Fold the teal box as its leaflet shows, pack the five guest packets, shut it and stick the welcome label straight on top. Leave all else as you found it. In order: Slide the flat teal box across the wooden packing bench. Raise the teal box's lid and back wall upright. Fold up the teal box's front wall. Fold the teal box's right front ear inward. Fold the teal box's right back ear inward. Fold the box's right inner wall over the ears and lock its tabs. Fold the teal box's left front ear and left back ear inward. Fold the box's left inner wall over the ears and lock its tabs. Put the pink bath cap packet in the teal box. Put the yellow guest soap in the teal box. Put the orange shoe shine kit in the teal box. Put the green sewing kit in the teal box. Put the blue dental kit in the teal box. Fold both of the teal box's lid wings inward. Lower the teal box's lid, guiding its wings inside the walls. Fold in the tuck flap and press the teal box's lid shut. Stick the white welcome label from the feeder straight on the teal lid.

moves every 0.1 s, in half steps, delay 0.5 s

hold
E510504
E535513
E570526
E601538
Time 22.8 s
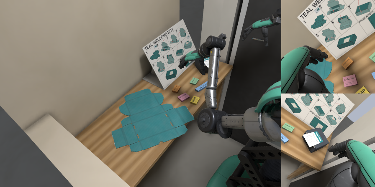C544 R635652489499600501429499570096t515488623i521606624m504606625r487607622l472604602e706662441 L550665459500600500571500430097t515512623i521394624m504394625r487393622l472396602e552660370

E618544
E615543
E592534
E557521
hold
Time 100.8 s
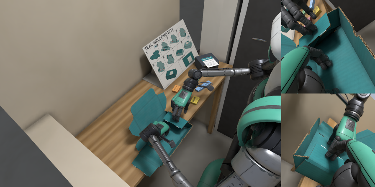C544 R528704416485598483435478427065t515507624i523587625m507587625r490540566l479539559e631670450 L501718393490599508444501417051t515486624i523421625m506420626r490460566l479461560e529667298

Li501501501
Le523518511
Rm499499500 L500518496e540532523
Lt500501500e551540531
Le550538533
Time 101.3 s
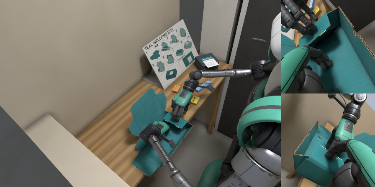C544 R528705416481596479437472428066t515507624i523587625m507588625r490540566l479539560e633671449 L501718393490599508444501417051t515486624i523421625m506420626r490460566l479461560e529667298

Le545530532
Rm500498500
hold
hold
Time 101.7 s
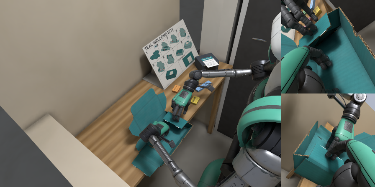C544 R528705416481596479437472428066t515507624i523587625m506588626r490540566l479539560e633670449 L501718393490599508444501417050t515485624i524421626m506420626r490460566l479461560e532670300

R496504500498500501500t500502500i500497500m500498500
R496504500495500503500t500508500i500492500m500493500
R496504497494500505500t500513500i500487500m500488500
R496504497495502504500t500512500i500487500m500488500
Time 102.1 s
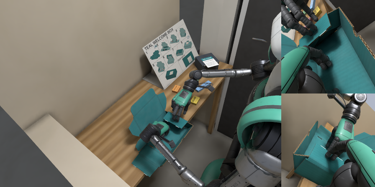C544 R528705416481596479437472428066t515507624i523587625m506588625r490540566l479539560e633670449 L501718393490599508444502417051t515486624i524421626m506420626r490460566l479461560e540675305

R496504497495500504500t500510500i500490500m500488500
R496506500495500504500t500502500i500496500m500490500 Lt500501501i502500500
R496506502494500505500t500502500i500496500m500495500
R498508501494502505500t500502500i500497500m500494499 Lt500501501
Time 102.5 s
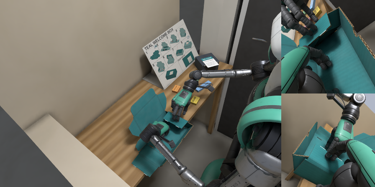C544 R528705416480595476438469428058t515511624i523582625m506585625r490540566l479539559e633671448 L501718393490599508444502417051t515486624i524421626m506420626r490460566l479461560e540675305

R497508499495502503500t500503500i500498500m500496499 Li501500500
R496506500495500503500t501516496i499492498m499490497r500501498l500500498 L499518494497500499500
R495506498495500504500t502528491i499486496m499484495r500500497l500500497 L497510490496492495500
R496508500495500504500t503528490i499484496m499484495 L494500487494484492500
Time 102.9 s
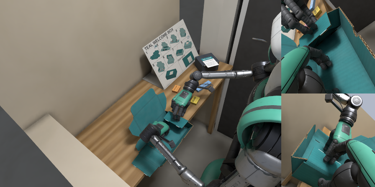C544 R527705415476593473439464429038t515521624i523572625m506576626r490540566l479539560e634671447 L501718393490599508444501417050t515485624i524421625m506420626r490460566l479461560e540675305

R497506499t501516495i499490498m500490498r500500497l501501497 L492484484495474489500
Rt500506499i499496500m500497500r500500497 L490470485494466487500t501502500
Rt499492503i500502501m500504502r500500497l501501498 L489468483495462485500t500500499i499500500e514506493
Rt499490503i500504501r500500497l500500498 L487474482496462487500i499500500
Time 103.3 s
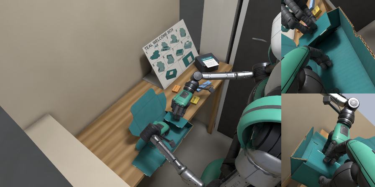C544 R526705415473591468440458431025t516529623i523569625m506571624r490540565l479539559e635672446 L501718392490599507445501417050t515485625i524420625m506420626r490460566l479461560e540675305

R500508500500500500500t499489503m500505502l500500498 L487484482498462487500
Rt499491502i501505501m501503502r500500504l500499503 L486488480498460487500
Rt500493501i501505501m501504502 L488494479500460487500
Rm501504502 L485496478501460488500
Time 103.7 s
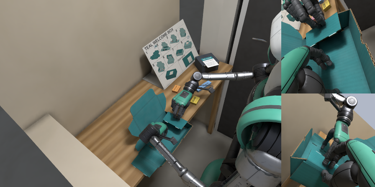C544 R526705415471590467441456432009t516539621i523563624m506564623r490540562l479540555e635673445 L500715389497600502462501407052t515486625i525421625m506420626r490460566l479461560e541675303

R499506498t500498500i500501500m500504502r500500502l500500502 L485498478499460489500
Rm500503502r499500502l500500502 L485498478499460489500
L485498478501462488500
L481498476501462488500
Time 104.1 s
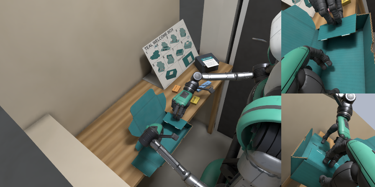C544 R526705415471590466442455432027t515526624i524569625m506568624r491540563l479539556e635673445 L498711385507600502492502400051t515486624i524420625m506420626r490460566l479461560e546677301

Rl500500501 L478498473501460488500e529506499
L473500469502460490500
L465502461502460490500
L457506452503460492500
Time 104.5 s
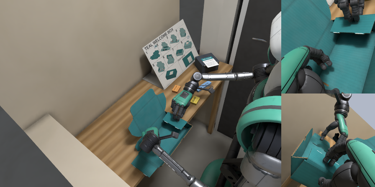C544 R526705415471590466442455432031t515524624i524570625m506571625r490540565l479539558e635673445 L495711381513599504517502401051t515486624i524420625m506420626r490460566l479461560e549678299

L449508447503460492500
Rm500500501 L445508447505462493500
Rm500499500 L434508466505466493500
L429510491507472492500
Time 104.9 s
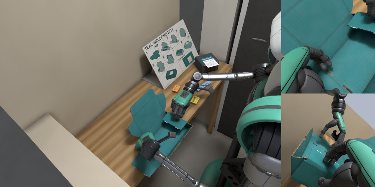C544 R526705415471590466442455432032t515524624i524570625m506571626r490540566l478539560e635673445 L490710374519597511546501411051t515486624i524420625m506420626r490460566l479461560e556679298

L426508523507484492500
L437508544508496489500
L467506554514504484500
Rm500499500 L499504552523508478500
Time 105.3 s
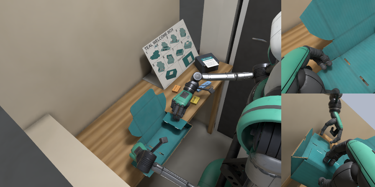C544 R526705415471590466442455432032t515524624i524570625m506571626r490540566l478539560e635673445 L481712366521596519566501425051t515486624i524420625m506420626r490460566l479461560e557679297

L524504544527508473500
L533502540527508473500
Rm499498500 L535504534525510474500
L532502529524508477500
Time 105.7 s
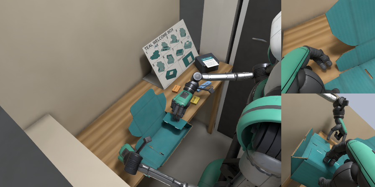C544 R526705414471590466442455432032t515524624i524570625m507571625r490540566l478539560e635673445 L467713371526593526573499431051t515486624i524420625m506420626r490460566l479461560e548678304

L530500512517506485500
Rm500498500 L528498498507502492500e521508501
L523498489e522508496
L522498487
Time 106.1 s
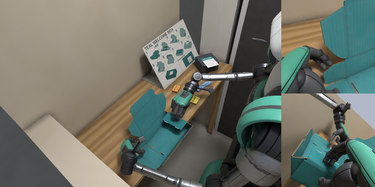C544 R526705414471590466442455432032t515524624i524570625m506571625r490540566l478539560e635673445 L473714380544581540568499427051t515486624i524420625m506420626r490460566l479461560e544677310

Rm500498500 L522500485r500500501
L521498488e515504477
Rm500499501 L513500491i500501500e506502481
Li500502500e502500490
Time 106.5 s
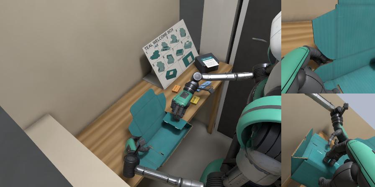C544 R526705414471590466442455432031t515524624i524570625m506570625r490540566l478539560e635673445 L478713382552572546566500425051t515486624i524420625m506420626r490460566l479461560e546678312

hold
Rm500500501
hold
Rm500501501 L501502502504500503500
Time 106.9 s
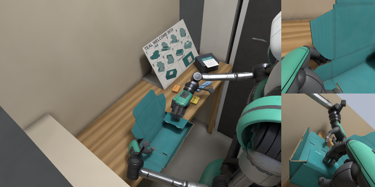C544 R526705414471590466442455432031t515524624i524570625m506569625r490540566l478539560e635673445 L482713380552572546566500425051t515486624i524420625m506420626r490460566l479461560e550679310

L503506501505496506500i500503500
L504510500509492513500e529506490
L507516501511490519500e539506479
Rm500501501 L509520500515488522500e541506471
L511526499515486522500r500500499e543504470
L513526498513488518500e541504475
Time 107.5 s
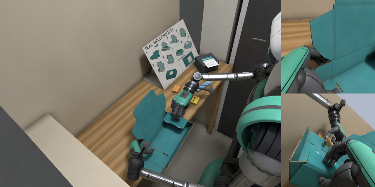C544 R526705414471590466442455432031t515524624i524570625m506569625r490540566l478539560e635673445 L483713379552572546566501425051t515486624i524420625m506420626r490460566l479461560e550680308

L513526500512490514500e532502484
R500504500498498501500m500501500 L510520502508494507500i500500499e522502491
R504502503495496504500
R504502505490492507500 Lr501501498
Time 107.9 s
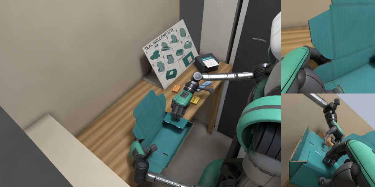C544 R526705415471590466442455432031t515524624i524570625m506569625r490540566l478539560e635673445 L482714380539574555570515430050t515486624i524422626m506420626r490460567l479461560e556681305

R505500506488490508500 L508516503500500496500
R504500505490492507500m500499500 Li500499501
R502500504 Lr501502498
L507516501
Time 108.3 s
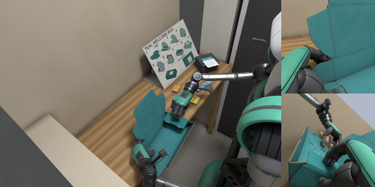C544 R526705414470589465443454432032t515524624i524570625m506571626r490540566l478539560e635673444 L483716380524574563571530437050t515486624i524422625m506420626r490459567l479461560e563681301

Lr501502497
Rm500498500
Lt500497500i500503500m500503500r500501498
Rm500498499 L509514500504500498500t500495500i500505500m500505500r500500499e505500496
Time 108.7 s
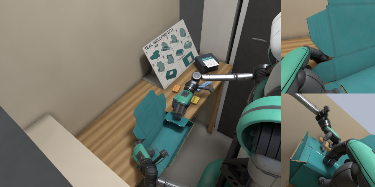C544 R527705415468585458449447432032t515524624i524570625m506571626r490540566l478539560e635674443 L483716380524574563571531437050t515486624i524421625m506420626r490459567l479461560e563681301

L510512497505500502500i500501500m500505500e506498490
L511510495506500504500t500496500m500505500e506496486
L508508494507502505500t499501501m500501500e507496488
Rt500501500 L505506493507502505500t500488498i499510499m500506498r500500499l500500498e507498492
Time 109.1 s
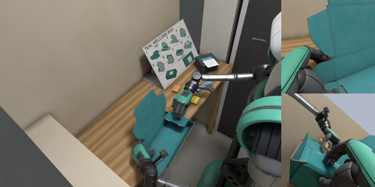C544 R527705415468585458449447432032t515523624i524570625m506571626r490540566l478539560e635674443 L483716380524574563571531437050t515485624i524420626m506421626r490460566l479461560e563681301

Rm500498500 L504506494504500505500t501474492i498518497m500513495r500500497
Lt503464486i497524495m499518493l501500497
Lt502478491i498515497m500511496r500500497l501499497
Rm499498500 Lt498522507i501495503m500490504r500500502l500500502
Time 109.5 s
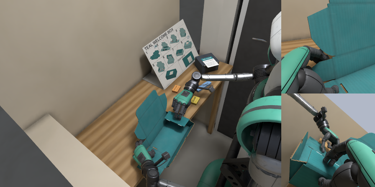C544 R527705415468585458449447432032t515523624i524570625m506570625r490540566l478539560e635674443 L484717379521572566570536438042t516479624i524418626m506427625r490460566l479461560e564680298

Lt497531509i502490504m501487505l500500502
Lt497531508i502491503m500486504r500500504
Rt500501500 Lt499511502i501495501m500497501r499499504l500500501
R500500500 Li500500499m500502499
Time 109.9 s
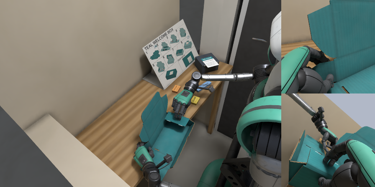C544 R527705415468585458449447432032t515523624i524570625m507570625r490540566l478539560e635674443 L484717378519571567569539439000t517452616i522436622m506438622r490460562l479461557e565680298

Lt498507500i499502499
Lt498508500i499503499r500499501
hold
Rt501502499m501498499 Lt497508501i500501500
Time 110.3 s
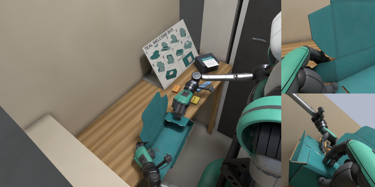C544 R527705415468585458449447432031t515523625i524570625m506570625r490540566l478539560e635674443 L484717378519571568569539439036t516475624i524425627m506424626r490460566l479461559e565680298

Lt497508501
L503504501t496508501r500500499
Rm500499500 L504506503t496509501
hold
Lt496509501r500500499
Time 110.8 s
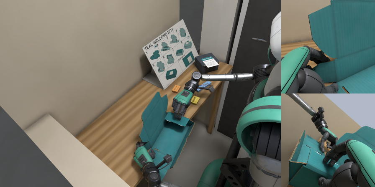C544 R527705415468585458449447432031t515523625i524570625m506570625r490540566l478539560e635674443 L484717378519571568569539439034t517476624i523427625m506428625r490460568l478461560e565680298

Rt500501500 Lr500500499
Lt495510501
hold
L503512501r500501499
L503516501t495510501
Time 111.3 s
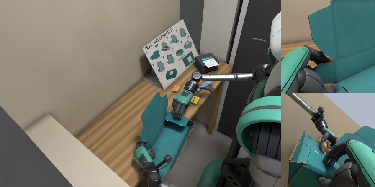C544 R527705415468585458449447432031t515524624i524570625m507570625r490540566l478539560e635674443 L484717378519571568569539439035t516477624i524428626m506428625r490459567l478461560e565680298

Rt500501501 L503518501t495511501
L504516503t494512501r500500499
Lt493513501
Lt492513501
Lt491514501
L505516502501502502500t496502501i500505500m500505500
L510516497504502507500t497499501r500500501
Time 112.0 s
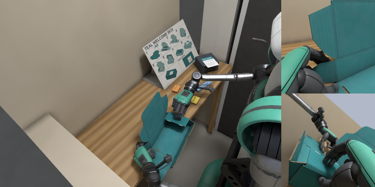C544 R527705415468585458449447432031t515524624i524570625m506570625r490540566l478539560e635674443 L484717378519571568569539439034t517476624i524428626m506428625r490460566l478461560e565680298

Rt499501499m499499500 L512518497504500509500t497499501i500501500m500505500
L513516498504500509500t497498500m500505500e517500498
L511516499503500505500t497498499i499506499m500502499e508500494
Lt498484495i498515497m499508497r500500498l501500498
Lt500472488i497523494m499514493r500500497
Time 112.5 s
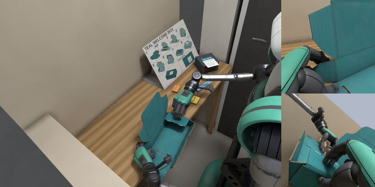C544 R527705415468585458449447432031t515524625i524570625m506570625r490540566l478539560e635674443 L484717377519571568568540439029t518474624i524429626m506431625r490460565l478461560e566680298

Rm500499500 L505512502500502500500t502469485i497525493m499517492r500500497l501500497
Rt501500500m501499500 Lt502481490m500515493r500500497l501500497
Lt501488495i498511498m500510497r500500497
Rm501499500 Lt500494498i499506500m500507498r500500497l500500498
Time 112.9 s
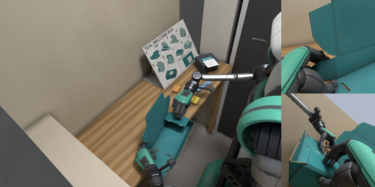C544 R528705415468585458449447432031t515524624i524570625m506570625r490540566l478539560e635674443 L485718377515570570567545441024t518469623i524426626m506434625r490460566l478461560e567680297

Lt499500500i499503500m499503499r500500497l500500498
Lt499505502i500501500m499501500r499500497l500500498
Lt498508503i499500500m500499500l500499498
Lt498510504i500499501m500498501r499499498l500499498
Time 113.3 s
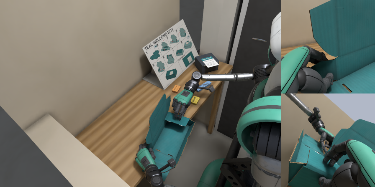C544 R527705415468585458449447432031t515524624i524570625m506570625r490540566l478539560e635674443 L485718377515570570566545440000t517453618i524439623m507441622r491460562l479461556e568680297

Lt499509503m500497501
Rm499500500 Lt499505502i500503500m500500501r500498500l500499500
Rt499498500i500502500m499502500 Lt499506502i500503500m500500501r500498502l500500502
R504500498506508495500t499491500i500508500m499509500 L504506503t499507503r500499503l500500503
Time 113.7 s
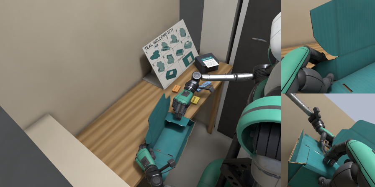C544 R527705415468585458449447432031t515524624i524570625m507570625r490540566l478539560e635674443 L485718377515570570566545440003t517456620i524437624m506441623r491461559l479461553e568680297

R507498496514516487500t499484500i500513500m500516499 L504508503t499507502r500500504l501501503
R510496493518522482500t500482500i500517500m500523499 Lm500499500r500500504l501501503
R510496493520524481500i500513500m500522498 Lt499508502r500500503
R510494493520524481500i500509500m500510500 Lr500500503l500500502
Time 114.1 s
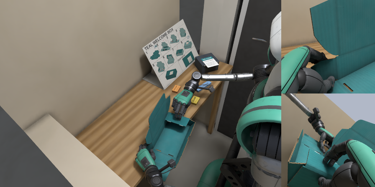C544 R527705415468585458449447432031t515524624i524570625m506570625r490540566l478539560e635674443 L485719377515570570566545440008t516460622i524436625m506439624r490459557l478459552e568680297

R510494493518524482500i500505500m500499501
R509494491515524481500m500494501 Li500501500l500500501
R509494491514526480500i500502500 L504508503
R511496490512530483500i500501500m500497500
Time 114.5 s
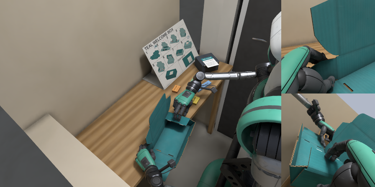C544 R529704415472591469437458434065t514507624i524585625m506589625r490540566l478539560e639672445 L485719377515570570566545440008t516460622i524436626m506439625r490459561l479460556e568680297

R512498488508534485500i500499500 Lr500500501
R513498485506536486500i500498500m501497501 Ll500500501
R511496486506536486500 Lt498509502
R510496484507536488500
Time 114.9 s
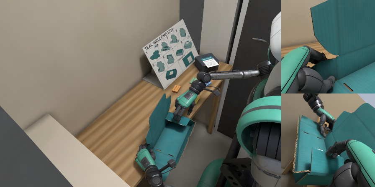C544 R531704414480597485422475442074t515503624i524592625m506593625r490540566l478539560e641671447 L486719377515570570566545440008t517460622i524436626m506438625r490459564l479460558e568680297

R507496483505536487500m500498500
R506498481504538489500
R506500481501538493500
R506500479501538497500
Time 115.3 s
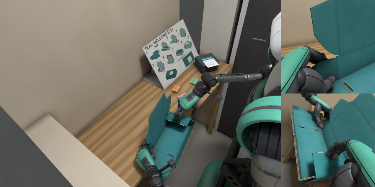C544 R534703412487599494409486462073t515503624i524591625m506591625r490540566l478539560e642673443 L486719377515570570566545440009t517460622i524436626m506438625r491459564l479460558e568680297

R503502479502540499500
R501502479503540501500
R501502479501538502500
R501504484502528508500
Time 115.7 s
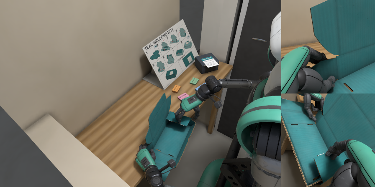C544 R536702408494600499401494486072t515503624i524591625m507590625r490540566l478539560e642677434 L486719377515570570566545440009t517460622i524436626m506438625r491459564l478460559e568680297

R502508490504518513500
R502512495505510520500
R503512496506506522500
R502512499507506523500m499500500
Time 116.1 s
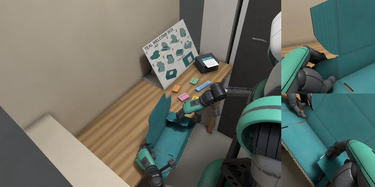C544 R536702404493600501402493517072t515503624i524591625m506590625r490540566l478539560e643681420 L486719377515570570566545440009t517460622i524436626m506438625r491459564l478460559e568680297

R502512499507504523500
R499510498505502515500
R499504498m500501500
hold
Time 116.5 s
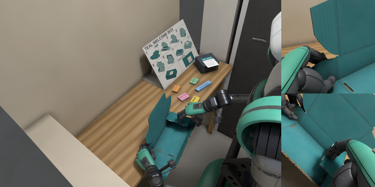C544 R536703403483598504405482526072t515503624i524591625m507589625r490540566l478539560e647681416 L486719377515570570566545440009t517460622i524436626m506438625r491459564l478460559e568680297

hold
hold
R498502501502500504500t500505500i500495500m500495500 L503508501
R496502500501500506500t500511500i500490500m500489500 L503510501
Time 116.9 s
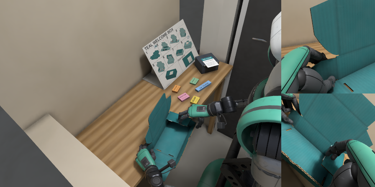C544 R536705402470595509409469527072t515503624i524591625m506589625r490540566l478539560e654679415 L486719377515570570566545440009t517460622i524436626m506438625r491459564l478460559e568680297

R494504501502502508500t500512500i500488500m500488500
R494502501502502508500t500501500i500498500m500496500 L504510503
R493504499504502507500t501512499i499497500m500497499r500501499l501500499
R493502499504500507500t502526496i499491499m500491498r500500497l501500497
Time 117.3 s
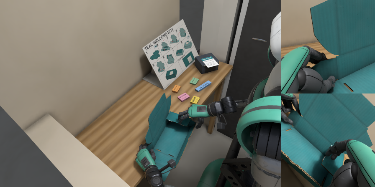C544 R536705402469595509409468527071t515504624i524590625m506589625r490540566l478539560e654679415 L486719377515570570566545440009t517460622i524436626m506438625r491459564l478460559e568680297

R493502499503500510500t504543488i498479496m500481495
R494500501503500510500r500500497
R494502501502502508500t502522492i499484497m500484496r500500497l501500498
R492500502502502508500t499496503i501499501m500498501l501500498
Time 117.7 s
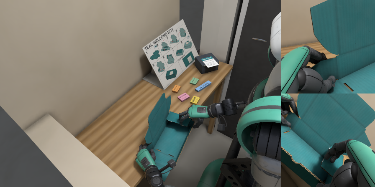C544 R535705402465593511411463528055t515511624i524581626m506581625r490540566l478539560e655679414 L486719377515570570566545440009t518460621i524436626m506438625r491459564l478460559e568680297

Rt497467510i502514503m500513505r500500502l500500502
Rt497467509i502516503m500519506l500499503
R500502500t498471505m500513503
Rm500507501r500500502l500500502
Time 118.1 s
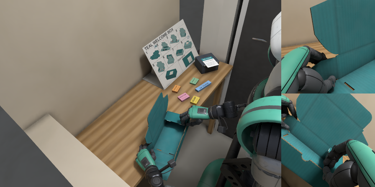C544 R534705402459590513414457527000t518550615i522563622m506564621r490540563l479539557e657679413 L486719377515570570566545440009t518460621i524436626m506438625r491459564l478460559e568680297

Rt500490501
R500500500500500500500t499490501r500501501 L500500500
Rt499490501m501500501
hold
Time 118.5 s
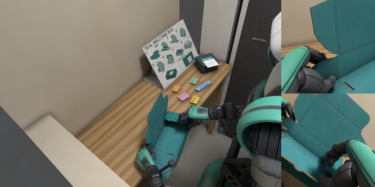C544 R533705402457589514415454527036t515524624i524574625m506575625r490540564l479539558e657679412 L486719377515570570566545440009t518460621i524436626m506438625r491459564l478460559e568680297

Rt499493500m500498500
hold
Rm500498500 L500506500
R503508501t498494500m500498500 L500510500
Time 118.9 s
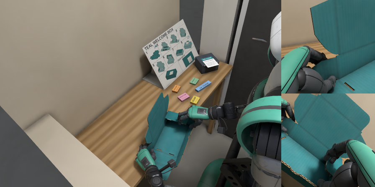C544 R532704402456589514415454527044t516518624i524576626m506579625r490540566l479539559e657679412 L486719377516570570566545440009t518461622i524437626m506438625r491459564l478460559e568680297

R504510500501500497500 L501512502500498500500
Rm500497499 L501512502
hold
hold
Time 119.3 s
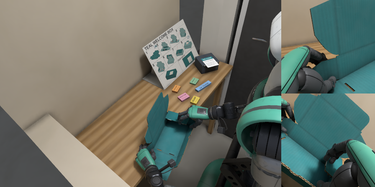C544 R532704402456589514416454527046t516517624i524576626m506578626r490540566l479539559e657679412 L486719377516570570566545440010t519462622i524437626m506438625r490459564l478460559e568680297

R502506504493494486500t498492500i500501499m500498499
R501502506487488473500t498486500i500506500m500504500
R502498508483486466500t497485500m500506500
R502496508482484464500t498485499m499507500
